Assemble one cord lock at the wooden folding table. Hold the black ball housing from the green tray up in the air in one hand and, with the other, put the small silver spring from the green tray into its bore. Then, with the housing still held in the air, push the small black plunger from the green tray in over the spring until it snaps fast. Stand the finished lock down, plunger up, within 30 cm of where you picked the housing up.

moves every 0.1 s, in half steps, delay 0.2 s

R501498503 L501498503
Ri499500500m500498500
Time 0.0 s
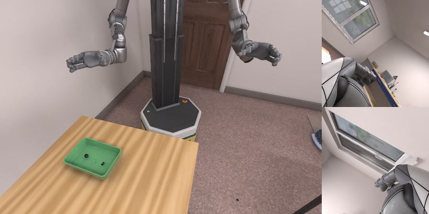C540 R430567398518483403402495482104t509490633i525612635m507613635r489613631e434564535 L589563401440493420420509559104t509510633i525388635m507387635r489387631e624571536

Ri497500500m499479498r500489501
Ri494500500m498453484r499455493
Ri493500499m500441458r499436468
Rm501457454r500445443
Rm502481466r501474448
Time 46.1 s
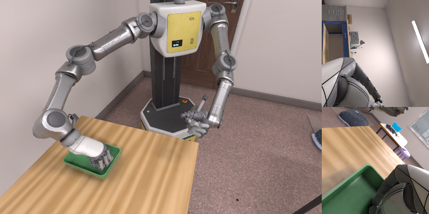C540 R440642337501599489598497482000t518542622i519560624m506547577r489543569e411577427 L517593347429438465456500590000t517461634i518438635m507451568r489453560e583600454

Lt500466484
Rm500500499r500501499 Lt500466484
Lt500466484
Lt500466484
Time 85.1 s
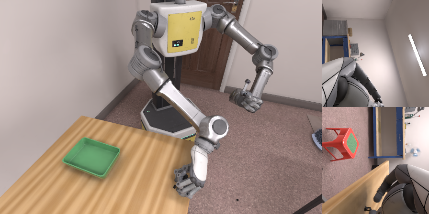C540 R508639315426567491508495400007t517535622i519568623m507547580r489543571e481569400 L577593377431438462451500587000t517461634i517439635m507451568r489453560e648597478

R492506503500492500500 Lt500465483
R492506503500494500500 Lt500465483
R494504503500494500500 Lt500465483
R495502502 Lt500465483
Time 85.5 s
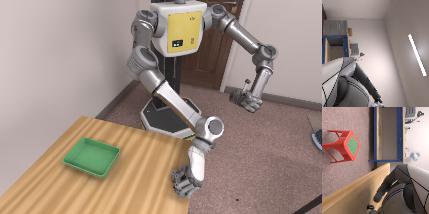C540 R507641315426566487513495401007t517535622i519568623m507547580r489543571e478569400 L577593377431438462451500587000t517461634i517439635m507451568r489453560e648597478

Lt500465483
Lt500465483
Lt500465483
Rt501504501i500497501 Lt500465483
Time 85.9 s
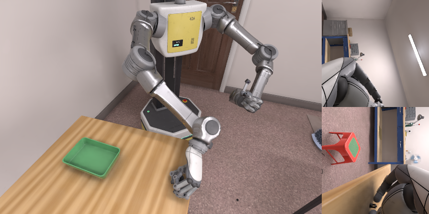C540 R506642315427566485516495401007t517535622i519568623m507547580r489543571e476569400 L577593377431438462451500587000t517461634i517439635m507451568r489453560e648597478

Lt500465483
Ri500497500 Lt500465483
Rt501505500i500495500 Lt500465483
Rt501505500 Lt500465483
Rt501505500i500496500 Lt500465483
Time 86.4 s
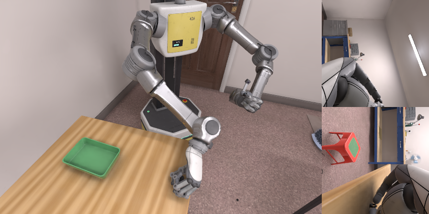C540 R506642315427567485516495401001t518539623i519565624m507547580r489543571e476569400 L577593377431438462451500587000t517461634i517439635m507451568r489453560e648597478

Rt501505500i501495499 Lt500465483
Ri501495499 Lt500465483
Ri500495500 Lt500465483
Rt501503499i500498499m500500499 Lt500465483
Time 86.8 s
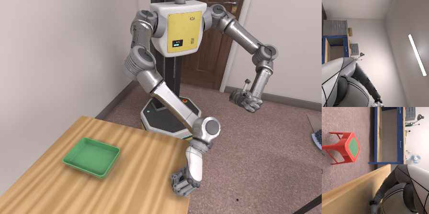C540 R506642315427566485516495401000t519545623i519560624m507547580r489543571e476569400 L577593377431438462451500587000t517461634i517439635m507451568r489453560e648597478

Rt500504498i500497498m500500497r500501497 Lt500465483
Rt500503499m500500496r500500497 Lt500465483
Rr500500497 Lt500465483
Rm500500497r500500497 Lt500465483
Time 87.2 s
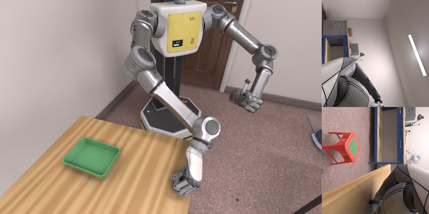C540 R506642315427567485516495401000t519547622i519558624m507548578r489544570e476569400 L577593377431438462451500587000t517461634i517439635m507451568r489453560e648597478

Rt500503499 Lt500465483
Rm500500498r500501498 Lt500465483
Lt500465483
Lt500465483
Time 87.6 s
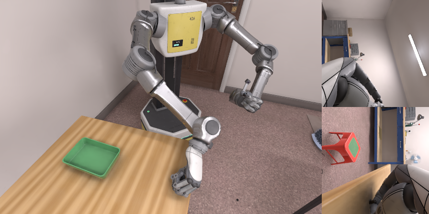C540 R506642315427566485516495401000t519546622i519558624m507548575r489544566e476569400 L577593377431438462451500587000t517461634i517439635m507451568r489453560e648597478

Lt500465483
R498494504 Lt500465483
R498490504e504494500 Lt500465483
R499486502e507492499 Lt500465483
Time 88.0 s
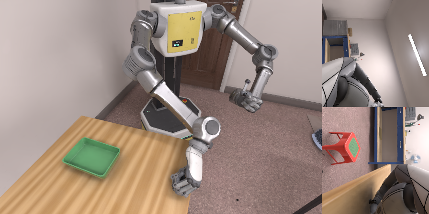C540 R506642315427566485516495401000t519546622i519558624m507548574r489545566e476569400 L577593377431438462451500587000t517461634i517439635m507451568r489453560e648597478

R499484502 Lt500465483
R498484504501496494500t500500499i500499499m500500501r500500501 Lt500465483
R499486502504492488500t499494500i500504500m500500502r500499504 Lt500465483
R502488501507488481500t498490500i499507500m500501504r500499505 Lt500465483
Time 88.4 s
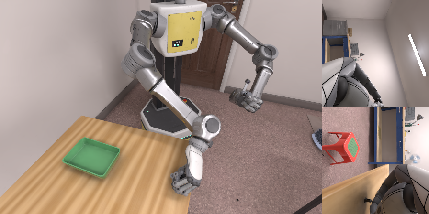C540 R505640315427567485516495401000t519546622i519559624m507548574r489545566e476567400 L577593377431438462451500587000t517461634i517439635m507451568r489453560e648597478

R504490502508486475500r500499505 Lt500465483
R505492503510484472500t499494500m500500502 Lt500465483
R505492503510482472500m500500502r500500501 Lt500465483
R505494503510482472500 Lt500465483
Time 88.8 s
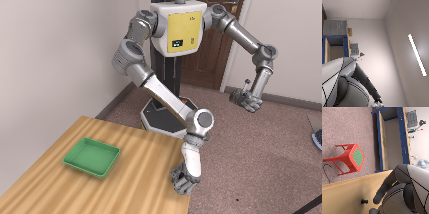C540 R506638315439578482524497403003t517537622i518565624m507548578r489543571e467563400 L577593377431438462451500587000t517461634i517439635m507451568r489453560e648597478

R504494502510484472500m500499502 Lt500465483
R504494502509488478500e475492505 Lt500465483
R504494502506492485500 Lt500465483
Lt500465483
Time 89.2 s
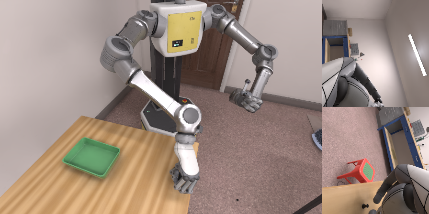C540 R508638315458589482536498407005t517536622i518566624m507548580r489543571e457560402 L577593377431438462451500587000t517461634i517439635m507451568r489453560e648597478

R499498502499498497500 Lt500465483
Lt500465483
R501498503500500500500 Lt500465483
Lt500465483
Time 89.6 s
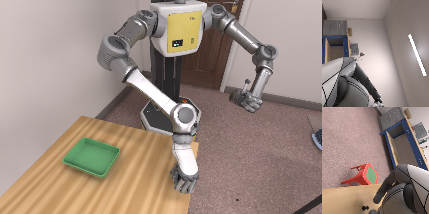C540 R509638315463591482538498408005t517535622i518566624m507547580r489543571e454559402 L577593377431438462451500587000t517461634i517439635m507451568r489453560e648597478

Lt500465483
R501496503500502500500 Lt500465483
R501498503500510500500 Lt500465483
R502498501499522502500 Lt500465483
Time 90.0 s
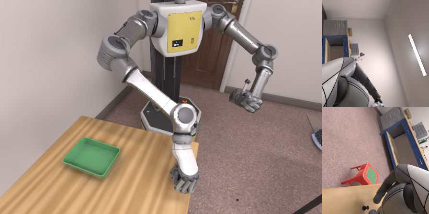C540 R509638315463591483538498408005t517535622i518566624m507547580r489543571e454559402 L577593377431438462451500587000t517461634i517439635m507451568r489453560e648597478

R503500499499538502500 Lt500465483
R503498499499550502500 Lt500465483
R504498500499556502500e577520490 Lt500465483
R504498500496556503500 Lt500465483
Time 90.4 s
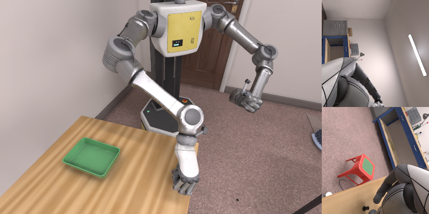C540 R509638315460591491518498402005t517535622i518566624m507547580r489543571e459561401 L577593377431438462451500587000t517461634i517439635m507451568r489453560e648597478

R502498501498554504500 Lt500465483
R502498501498550504500 L501496503t500465483
R501502503498534504500 Lt500465483
R501506503499518502500 Lt500465483
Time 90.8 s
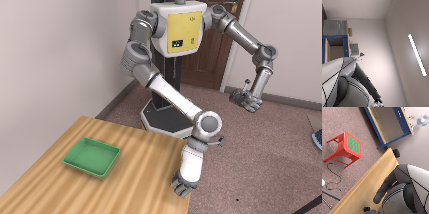C540 R509638315459591507478497402005t517535622i518566624m507547580r489543571e474565400 L577593377431438462451500587000t517461634i517439635m507451568r489453560e648597478

R499508502 Lt500465483
R499508502 Lt500465483
R498506504 Lt500465483
Lt500465483
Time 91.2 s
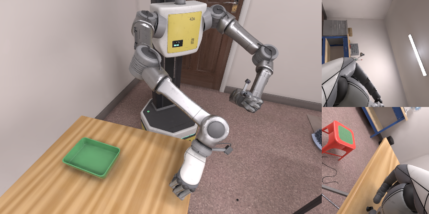C540 R510640315459591511466497406005t517535622i518566624m507547580r489543571e482568400 L577593377431438462451500587000t517461634i517439635m507451568r489453560e648597478

Lt500465483
R501498503 Lt500465483
Lt500465483
Lt500465483
Rt500501500i500499500 Lt500465483
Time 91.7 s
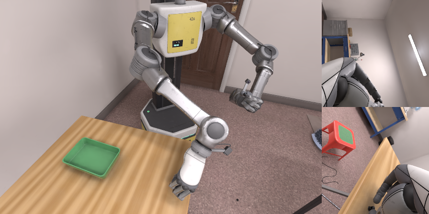C540 R510641315459591511467497406005t517535622i518566624m507547580r489543571e482569400 L578593377431438462451500587000t517461634i517439635m507451568r489453560e648597478

R498498504 Lt499465483
Rt500502500i500498500 Lt499465483
Rt501505500i501495500 Lt499465483
Rt501505500i501495500 Lt499465483
Rt501505500i501495500 Lt499465483
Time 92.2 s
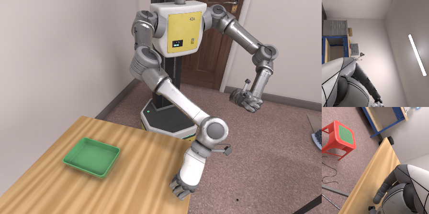C540 R509641315459591511467497406003t517537622i518565624m507547580r489543571e482569400 L577593377431438462451500587000t517461634i517439635m507451568r489453560e648597478

Rt501505500i500495500 Lt499465483
Rt501505500i500495500 Lt499465483
Rt500503499i500497499r500500499 Lt499465483
Rt500503498i501496497m500500497r500500497 Lt499465483
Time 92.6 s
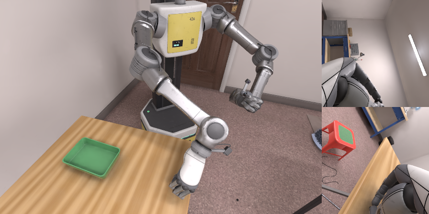C540 R509641315459591511467497406000t518542623i519559625m507547580r489543571e482569400 L577593377431438462451500587000t517461634i517439635m507451568r489453560e648597478

Lt499465483
Ri501497498m500500496r500500497 Lt499465483
Rm500500497r500501497 Lt499465483
Lt499465483
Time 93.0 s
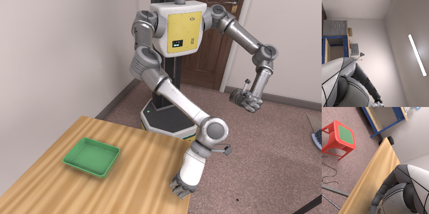C540 R509641315459591511467497406000t518542622i519559624m507547578r489544569e482569400 L577593377431438462451500587000t517461634i517439635m507451568r489453560e648597478

Lt499465483
Lt499465483
Rm500500499r500500499 Lt499465483
Lt499465483
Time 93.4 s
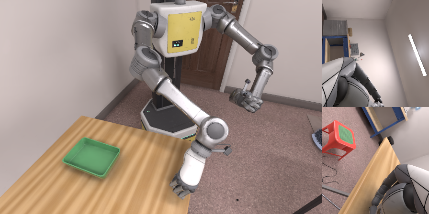C540 R509641315459591511467497406000t518542622i520559624m507547575r489544566e482569400 L577593377431438462451500587000t517461634i517439635m507451568r489453560e648597478

Lt499465483
Lt499465483
R498494504 Lt499465483
R496492503499498497500e501494498 Lt499465483
R494490503500494491500 Lt499465483
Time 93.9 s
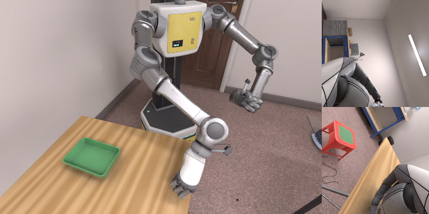C540 R509641315459591511467497406000t518542622i520559624m507547574r489544565e482569400 L577593377431438462451500587000t517461634i517439635m507451568r489453560e648597478

R486488506501488480500 Lt499465483
R478488509501480467500 Lt499465483
R470488509501472458500 Lt499465483
R466490509502468452500 Lt499465483
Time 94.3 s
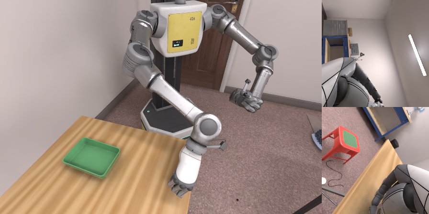C540 R508639316467594509473500404000t518542622i520559624m507547574r489544565e475566400 L578593377431438462451500587000t517461634i517439635m507451568r489453560e648597478

R466490509504466448500 Lt499465483
R467492508503466445500e401494530 Lt499465483
R469496509502466447500e419498530 Lt499465483
R469498509502466447500e436508528 Lt499465483
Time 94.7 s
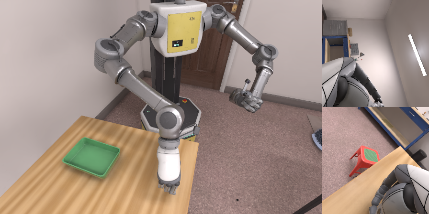C540 R503638317499600508498508400000t518542622i520559624m507547574r489544565e449562404 L577593377431438462451500587000t517461634i517439635m507451568r489453560e648597478

R467504508502466447500e455522522 Lt499465483
R465504502502468447500e472546519 Lt499465483
R470504502501470451500e491570513 Lt499465483
R477506506501474458500e511576506 Lt499465483
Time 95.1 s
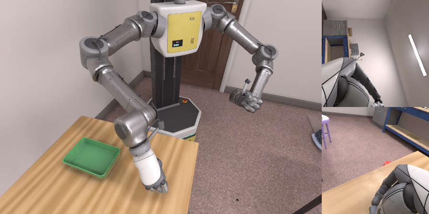C540 R497639319533593514525506403000t518542622i520559624m507547574r489544565e433563410 L577593377431438462451500587000t517461634i517439635m507451568r489453560e648597478

R483506507501480467500e523564499 Lt499465483
R492508507501488480500 Lt499465483
R498506504500494491500 Lt499465483
R501502503 Lt499465483
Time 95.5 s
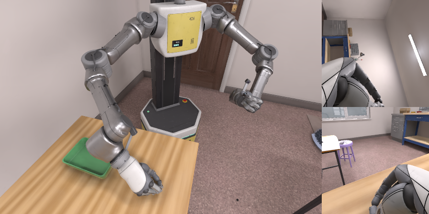C540 R493640319554581523542497409000t518542622i520559624m507547574r489544565e433576412 L577593377431438462451500587000t517461634i517439635m507451568r489453560e648597478

Lt499465483
R501498503 Lt499465483
Lt499465483
Lt499465483
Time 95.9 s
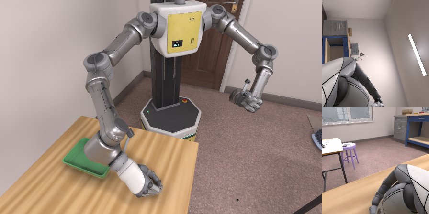C540 R493641319556580524543497410000t518542622i520559624m507547574r489544565e434579412 L577593377431438462451500587000t517461634i517439635m507451568r489453560e648597478

Lt499465483
Lt499465483
Lt499465483
Lt499465483
R503496504 Lt499465483
Lt499465483
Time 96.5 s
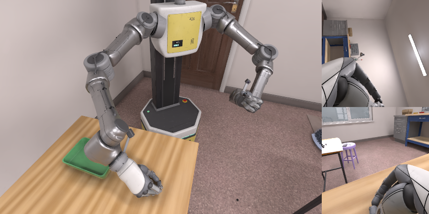C540 R493641319556580524543497410000t518542622i520559624m507547574r489544565e434579412 L577593377431438462451500587000t517461634i517439635m507451568r489453560e648597478

Lt499465483
Lt499465483
Lt499465483
Lt499465483
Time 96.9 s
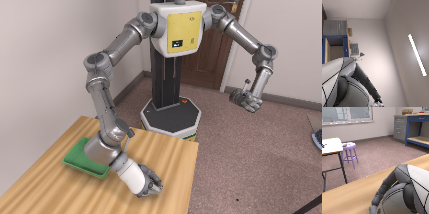C540 R493641319556580524543497410000t518542622i520559624m507547574r489544565e434579412 L577593377431438462451500587000t517461634i517439635m507451568r489453560e648597478

Rt501502499i500498499 Lt499465483
Rt500501500i500499500 Lt499465483
Rt500499500i500501500 Lt499465483
Lt499465483
Rt500498500i500502500 Lt499465483
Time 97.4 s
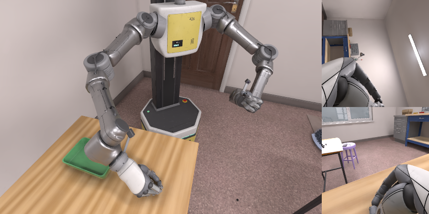C540 R493641319556580524543497410000t518542622i520559624m507547574r489544565e434579412 L577593377431438462451500587000t517461634i517439635m507451568r489453560e648597478

Rt499496500i499504500m500500502r500499502 Lt499465483
Rt499494500i499506500m500500504r500499504 Lt499465483
Rm499500505r500499505 Lt499465483
Rm499500502 Lt499465483i507534481
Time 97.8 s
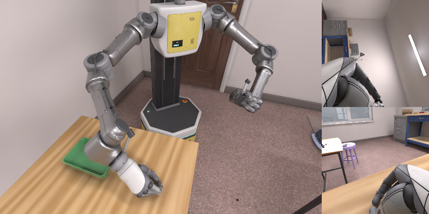C540 R493641319556580524543497410000t518539622i519562624m507547575r489544566e434579412 L577593377431438462451500587000t517461634i517439635m507451568r489453560e648597478

Rm499500502r500500502 Lt499465483
R501496503r500500501 Lt499465483
R501494503 Lt499465483
R501490503m500500501 Lt499465483
R501484503499500502500 Lt499465483
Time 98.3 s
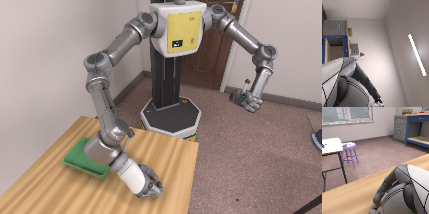C540 R493641319556580524543497410005t517535622i519566624m506547579r489543571e434579412 L577593377431438462451500587000t517461634i518439635m507451568r489453560e648597478

R503482504497500505500 Lt499465483
R504482505492500516500 Lt498465483
R506484505484500530500 Lt498465483
R510488507478500543500 Lt498465483
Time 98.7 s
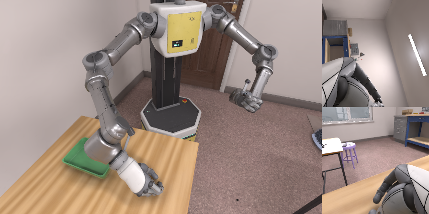C540 R493639319554581523543497410005t517535622i519566624m506547580r489543571e433577412 L577593377431438462451500587000t517461634i518439635m507451568r489453560e648597478

R512492508474500550500 Lt498465483
R512494511472500553500 Lt498465483
R514496512472498553500 Lt498465483
R515498510472498553500 Lt498465483
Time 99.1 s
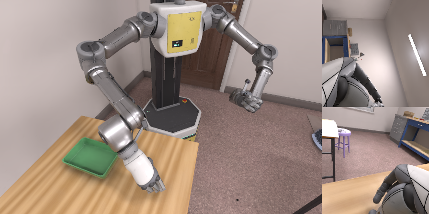C540 R494638319529595510544496410005t517535622i519566624m506547580r489543571e429565412 L577593377431438462451500587000t517461634i518439635m507451568r489453560e648597478

R516500508471500552500 Lt498465483
R514500507470500554500 Lt498465483
R514500507470500554500 Lt498465483
R514500507472500555500e550518476 Lt498465483
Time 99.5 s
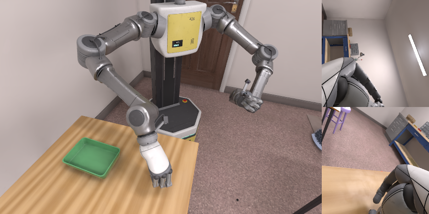C540 R495638320490599490546496411005t517535622i519566624m506547580r489543571e431562411 L577593377431438462451500587000t517461634i518439635m507451568r489453560e648597478

R512502506472500553500e555518477 Lt498465483
R512502506473498552500e557522477 Lt498465483
R510504507476498546500 Lt498465483
R507502504483500534500 Lt498465483
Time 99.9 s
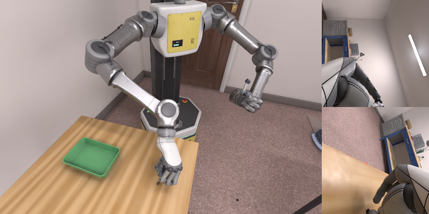C540 R496638321454584470548496412005t517535622i519566624m506547580r489543571e439566407 L577593377431438462451500587000t517461634i518439635m507451568r489453560e648597478

R503500504490500520500 Lt498465483
R501498503495500509500 Lt498465483
Lt498465483
Lt498465483
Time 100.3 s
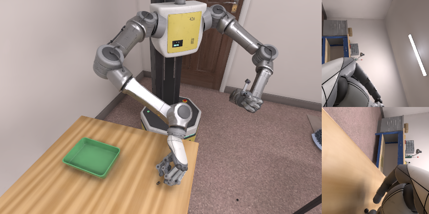C540 R497638321435565460550496413005t517535622i519566624m506547580r489543571e447569405 L577593377431438462451500587000t517461634i518439635m507451568r489453560e648597478

Lt498465483
Lt498465483
Lt498465483
R499498502500498500500 Lt498465483
R495502502500494500500 Lt498465483
R489506499500488500500 Lt498465483
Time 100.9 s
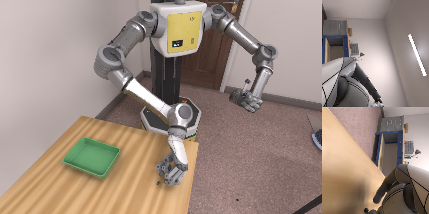C540 R497638321435564459550496414005t517535622i519566624m506547580r489543571e447570405 L577593377431438462451500587000t517461634i518439635m507451568r489453560e648597478

R486508497500482500500 Lt498465483
R485508499500484500500 Lt498465483
R491508500500490500500 Lt498465483
R497506501500494500500 Lt498465483
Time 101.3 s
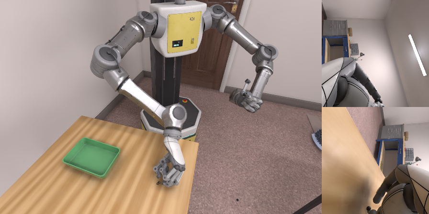C540 R495640320439564454558497419005t517535622i519566624m506547580r489543571e443570406 L577593377431438462451500587000t517461634i518439635m507451568r489453560e648597478

R499504502 Lt498465483
Lt498465483
Lt498465483
Lt498465483
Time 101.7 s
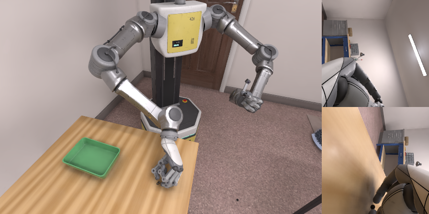C540 R494642320440564452561497421005t517535622i519566624m506547580r489543571e441570407 L577593377431438462451500587000t517461634i518439635m507451568r489453560e648597478

Lt498465483
Ri500499500 Lt498465483
Rt501504500i500496500 Lt498465483
R502498501t501505500i500494500 Lt498465483
Rt501505500 Lt498465483
Rt501505500i501494499 Lt498465483
Rt501505500i501494499 Lt498465483
